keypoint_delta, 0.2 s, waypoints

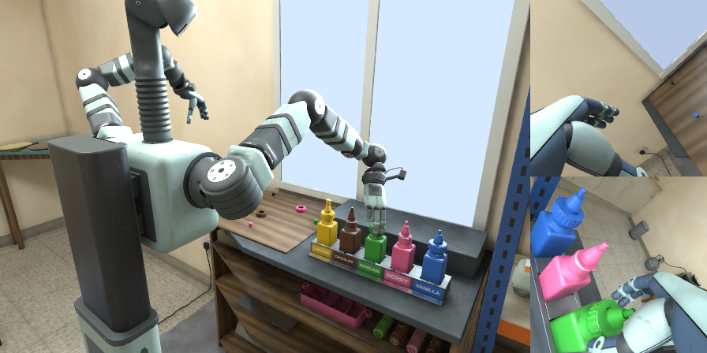R 301 444 866, 0 100 0, -20 0 -98, 51, tips 13 7 105, 20 71 106, 6 71 105, -9 35 52. L -253 199 1276, 0 100 0, -50 0 -87, 81, tips 13 10 103, 18 -89 104, 3 -89 105, -11 -90 102. Base. Camera 593, -1 32 95, 100 2 0

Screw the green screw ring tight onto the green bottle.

R502499500465501494533500506t499501500i500500500m500501500r500500502 L500500500 B500500500
